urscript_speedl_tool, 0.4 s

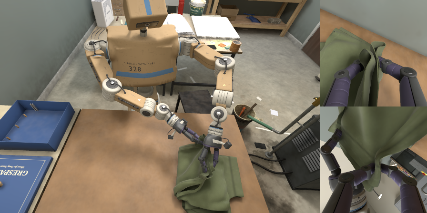R 215 660 357, 78 20 -60, 36 63 68, 0, tips 0 -1 146, 0 16 145. L 222 661 233, -22 60 -77, -87 -47 -12, 1, tips 0 10 144, 0 -7 143. Base. Camera 1630, 3 75 66, 100 -4 0

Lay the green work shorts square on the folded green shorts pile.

speedl(in_tool([0.060, 0.050, 0.015, 0.00, 0.00, 0.00]), a=5) # right
rq_move(255) # right
set_thumb([0.000, 0.000, 0.000]) # right
set_index([0.000, 0.000, 0.000]) # right
speedl(in_tool([-0.051, -0.036, 0.045, 0.00, 0.00, 0.00]), a=5) # left
rq_move(255) # left
set_thumb([0.000, 0.000, 0.000]) # left
set_index([0.000, 0.000, 0.000]) # left
set_base([0.000, 0.000, 0.000])
